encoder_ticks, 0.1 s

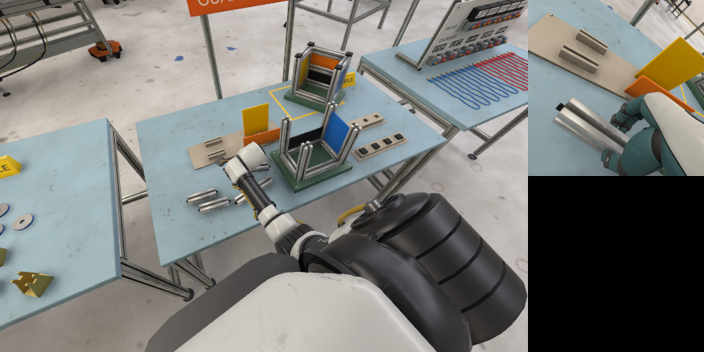R joints 14 2 80 -13 -60 27, 526 -288 64, 0 0 -100, 92 -40 0, 22, tips 16 28 124, 24 66 125, 6 65 126, -10 42 57, -22 41 51. Torso joints 455. Base. Head -35 55. Camera 51 -45 766, 47 -33 -82, -57 -82 0
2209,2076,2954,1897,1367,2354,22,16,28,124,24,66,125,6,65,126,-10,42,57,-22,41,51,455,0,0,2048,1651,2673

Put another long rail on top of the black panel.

2211,2097,3058,1929,1263,2323,8,17,45,119,23,57,123,6,55,122,-10,42,57,-21,41,51,455,0,0,2048,1651,2673
